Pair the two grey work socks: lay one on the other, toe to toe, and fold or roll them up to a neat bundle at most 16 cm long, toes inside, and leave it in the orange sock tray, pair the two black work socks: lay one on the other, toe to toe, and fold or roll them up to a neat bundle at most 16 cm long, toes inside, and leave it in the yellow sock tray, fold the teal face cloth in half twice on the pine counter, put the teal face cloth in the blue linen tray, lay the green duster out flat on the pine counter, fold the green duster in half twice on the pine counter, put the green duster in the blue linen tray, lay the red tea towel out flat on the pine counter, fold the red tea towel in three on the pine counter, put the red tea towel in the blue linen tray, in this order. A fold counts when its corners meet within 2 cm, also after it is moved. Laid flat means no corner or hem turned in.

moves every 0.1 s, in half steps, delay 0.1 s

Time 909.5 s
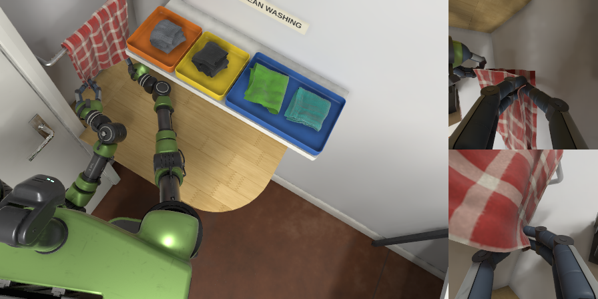C569 R439770464469453583590457509000t500495641i512508644m488507644e486775335 L408767410477516596403486480000t500505647i512496648m488495648e397803296

Rm500493498
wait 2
Rt500508497m500493497
hold
Ri500492497
R508496494500500497500 L505498494501502496500
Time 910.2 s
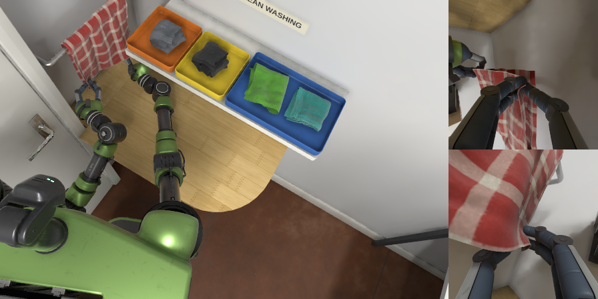C569 R439770464469453583590457509000t500495642i512508645m488507645e486775335 L408767410477516596403486480000t500505647i512496648m488495648e397803296

R516496490498500496500t500508496m500492497 L514498489502504491500
R531496481496500492500i500491496 L529500480501508483500
R546494473493500489500 L544498471502512476500
R564494462491500485500t500509496 L560498461502518468500
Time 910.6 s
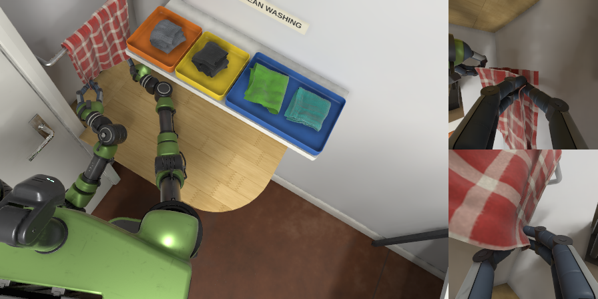C569 R442770463468454583589455509000t500495642i512507645m488506645e487777334 L410767408481517597402491482000t500505647i512496648m488495648e397803296

R579492453490502481500 L575498452502520463500
R591492448490502481500 L585498446502524460500
R599490444491502480500 L594498442500524459500
R606490439490500481500 L600498437496526461500
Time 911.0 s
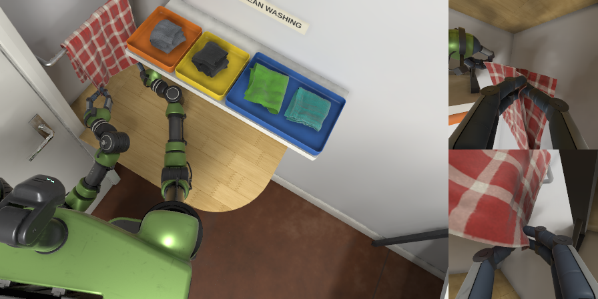C569 R456769455464463586583446512000t500495642i512508645m488506645e495786323 L424767400497518598401513494000t500505647i512496648m488495647e396803292

R614490436490500481500 L608498433493528464500
R620492432490500481500 L614498430491530464500
R624492430491500482500 L618500428491530464500
R625492429491500482500 L619498427489530466500
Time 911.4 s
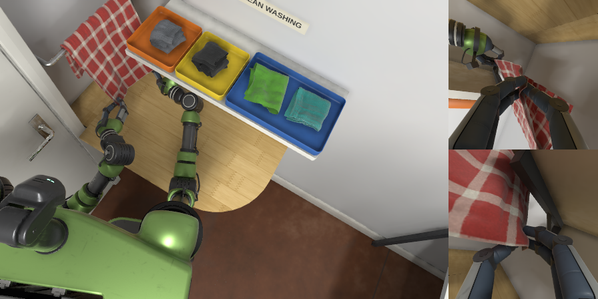C569 R471768447461471587578440515000t500495642i512508645m488506645e500790317 L439767391513520597405530506000t500505647i512496648m488496647e397803291

R625494429491500485500 L620500428488528467500
R623496428493500487500 L620498428487528469500
R622496429495500491500 L619498429486526470500
R620498428496500492500 L618500431483526473500
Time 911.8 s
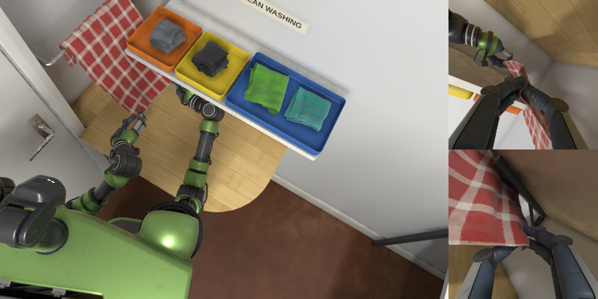C569 R493768435459479589573434518000t500495642i512507645m488506645e508794309 L461767379533522592415549518000t500505647i512496648m488496647e402803291

R619498429498500493500 L618500431480526474500
R619500429497500495500 L616502430480526474500
R618502431497500495500 L615502431480526474500
R613502434497500495500 L608502433482524475500
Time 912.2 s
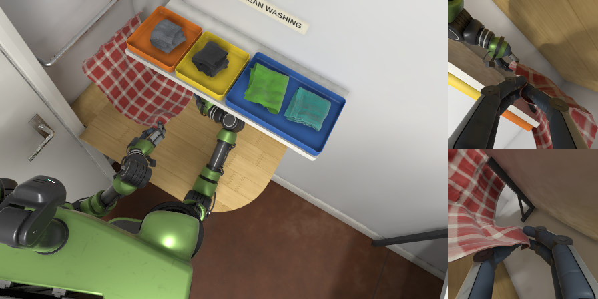C569 R510768425458482589571432519000t500495642i512507645m488506645e512795305 L478767370546525585424561523000t500505647i512496648m488496647e407802292

R602502441498500493500 L599502441484522479500
R584500450 L580502452487518481500
R563500461498500496500 L562502462489516486500
R539500475 L539502475
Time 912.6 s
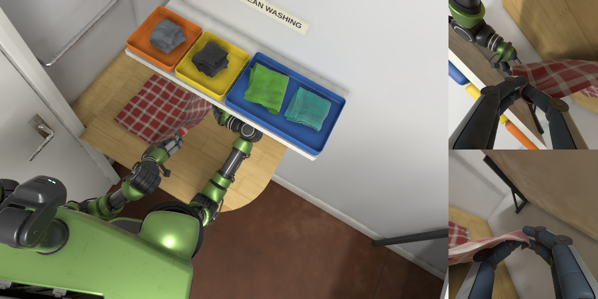C569 R527769416458484589568430520000t500495642i512508645m488506645e519795301 L495768360559526577435572525000t500505646i512496648m488496647e414800292

hold
hold
hold
hold
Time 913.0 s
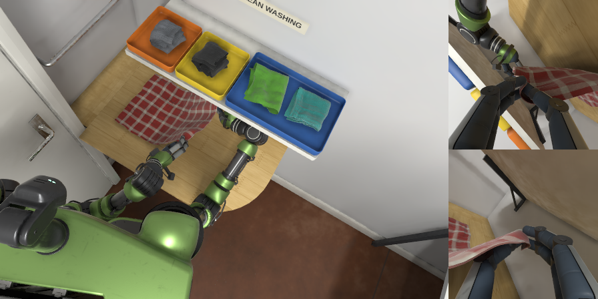C569 R530769414458485589568430521000t500495642i512508645m488506645e520795301 L497768358561526575437574525000t500505646i512496648m488497647e415800292

hold
hold
hold
R496498499 L496496499
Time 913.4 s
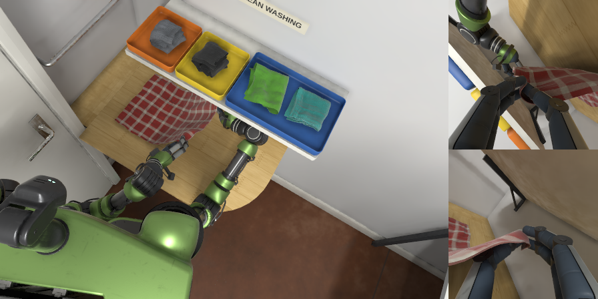C569 R530769414458485589568430521000t500495642i512508645m488506645e520795301 L497768358561526575437574525000t500505646i512496648m488497647e415800292

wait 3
R498498499
L498500499
hold
Re498492499 Le491494498
Re497486497 Le487488497
R497500497e497478495 Le481482495
